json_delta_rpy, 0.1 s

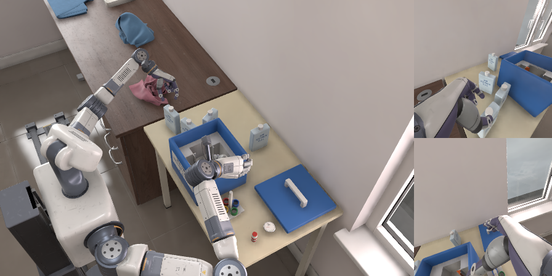R 575 -63 362, 40 63 -66, 85 -53 0, 96, tips 15 -12 123, 21 106 124, 4 106 125, -13 107 122, -28 104 102. L 577 473 199, -19 -56 -80, -94 33 -1, 26, tips 15 -18 124, 15 -75 125, 6 -44 74, -10 -40 66, -22 -40 59. Base. Camera 62 -807 1557, 31 56 -77, 87 -49 -1

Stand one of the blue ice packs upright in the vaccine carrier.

{"left": {"position": {"x": -0.7, "y": -0.5, "z": -1.0}}}
